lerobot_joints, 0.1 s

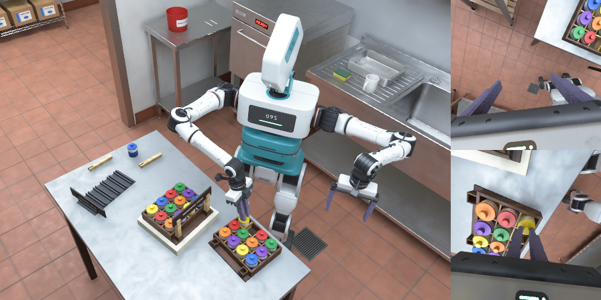R joints 99 22 -107 97 -83 60 -2, 464 2 84, 7 26 -96, -97 26 0, 17. L joints 115 66 -96 98 103 -106 32, 432 378 249, 0 0 -100, -1 -100 0, 128. Torso joints 399. Base. Camera 1437 205 1406, -69 -22 -69, -33 94 4
{"right_j1.pos": 99.0, "right_j2.pos": 21.7, "right_j3.pos": -106.6, "right_j4.pos": 96.9, "right_j5.pos": -82.7, "right_j6.pos": 60.5, "right_j7.pos": -2.0, "right_grip.pos": 13, "left_j1.pos": 115.5, "left_j2.pos": 66.4, "left_j3.pos": -96.1, "left_j4.pos": 97.9, "left_j5.pos": 102.7, "left_j6.pos": -105.5, "left_j7.pos": 32.2, "left_grip.pos": 100, "t1.pos": 398.6, "forward.pos": 0.0, "left.pos": 0.0, "turn_left.pos": 0.0}

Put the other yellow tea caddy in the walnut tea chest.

{"right_j1.pos": 98.9, "right_j2.pos": 21.6, "right_j3.pos": -106.7, "right_j4.pos": 96.8, "right_j5.pos": -82.6, "right_j6.pos": 60.7, "right_j7.pos": -2.2, "right_grip.pos": 25, "left_j1.pos": 115.5, "left_j2.pos": 66.4, "left_j3.pos": -96.1, "left_j4.pos": 97.9, "left_j5.pos": 102.7, "left_j6.pos": -105.6, "left_j7.pos": 32.2, "left_grip.pos": 100, "t1.pos": 398.4, "forward.pos": 0.0, "left.pos": 0.0, "turn_left.pos": 0.0}
